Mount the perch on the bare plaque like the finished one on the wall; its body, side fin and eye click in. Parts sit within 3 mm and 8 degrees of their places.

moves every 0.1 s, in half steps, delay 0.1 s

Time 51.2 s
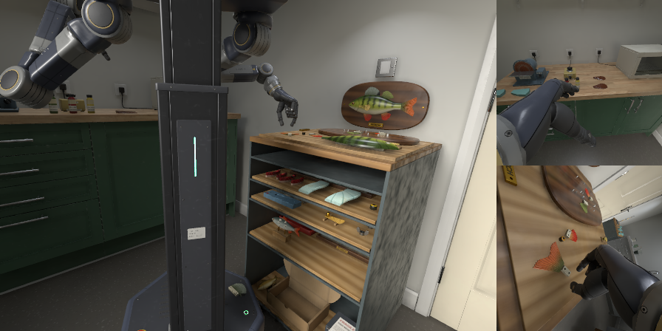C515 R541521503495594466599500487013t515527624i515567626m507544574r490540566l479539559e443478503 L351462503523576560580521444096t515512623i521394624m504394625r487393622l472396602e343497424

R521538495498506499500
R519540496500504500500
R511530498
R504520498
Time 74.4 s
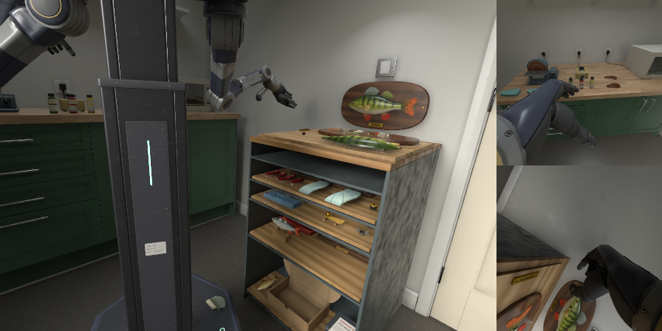C515 R557503572587546486501528596020t515522624i515572626m507543574r490540566l478539560e469497501 L328462483523576561580521444096t515512623i521394624m504394625r487393622l472396602e321497404

B489524500
B495510500
hold
hold
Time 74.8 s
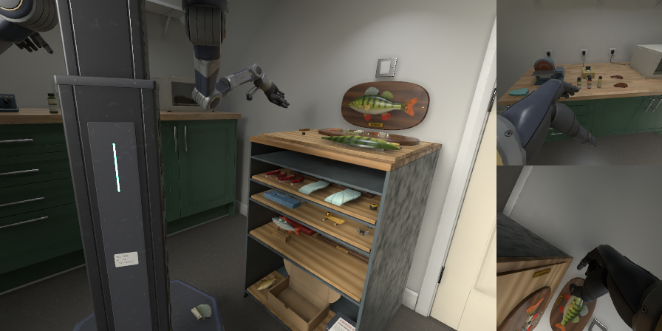C515 R548503564588546486501528596020t515522624i515572626m507543574r490540566l478539560e460497493 L318462475523576561580520444096t515512623i521394624m504394625r487393622l472396602e311497396

hold
hold
hold
hold
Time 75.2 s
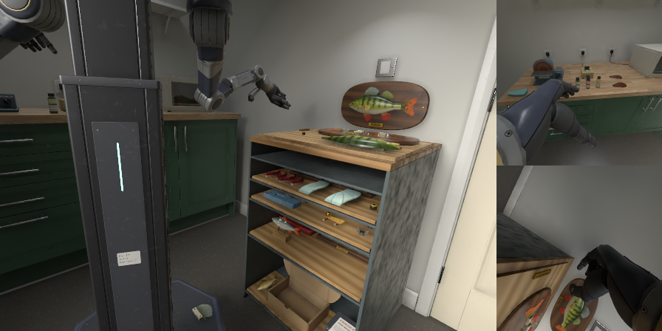C515 R549504565587547485501528596020t515522624i515572626m507543574r490540566l478539560e460497493 L320461476523577560580521444096t515512623i521394624m504394625r487393622l472396602e312497396

hold
hold
hold
R490504501t500497500i500503500
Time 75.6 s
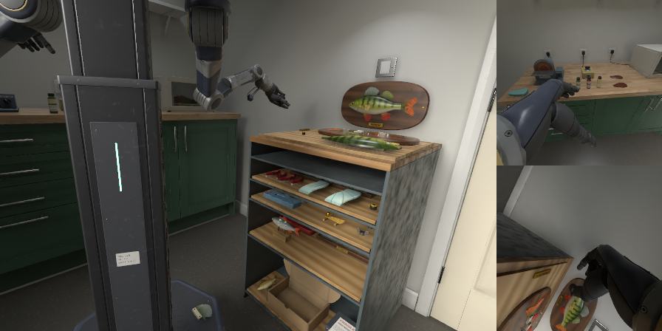C515 R549503565587546485501528596020t515522624i515572626m507543574r490540566l478539560e460497493 L320462475523576560580521444096t515512623i521394624m504394625r487393622l472396602e312497396

R476508503501498498500t500488500i500512500
R462516503503496495500t500486500i500514500
R450524503505492496500
R434534501508488496500
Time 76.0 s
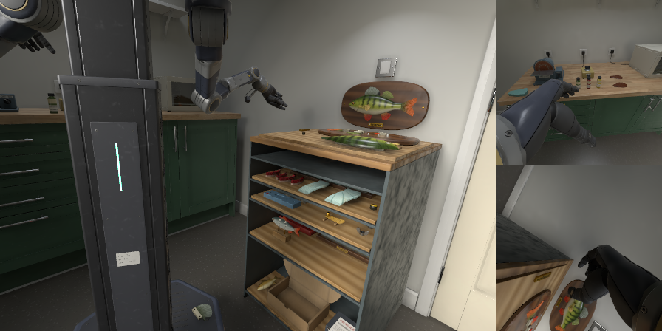C515 R544506565588545487500527596034t515513624i515581626m507543574r490540566l478539560e458500490 L320462475523576560580521444096t515512623i521394624m504394625r487393622l472396602e312497396

R423542496508486496500
R417550487509484497500
R414552481512482501500
R417554473512482503500
